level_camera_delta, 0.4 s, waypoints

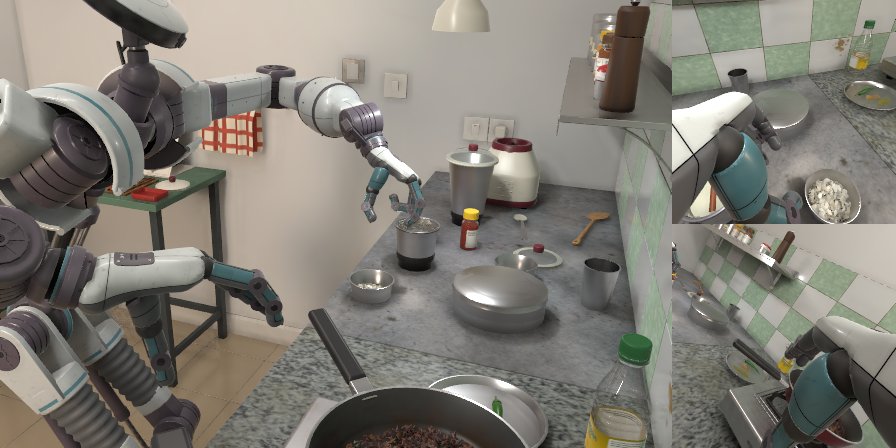R -136 388 614, 45 88 14, 84 -47 27, 119, tips 21 -14 152, 30 130 154, 6 130 155. L 127 474 1246, -17 88 -45, -93 0 36, 40, tips 22 -17 145, 22 -99 146, 8 -55 93. Base. Camera 1523, 1 36 93, 100 -1 0

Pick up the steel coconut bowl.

R501499500t500500500i500500500m500500500 L478530478484500507499t500500500i500500500m500500500 B500500500
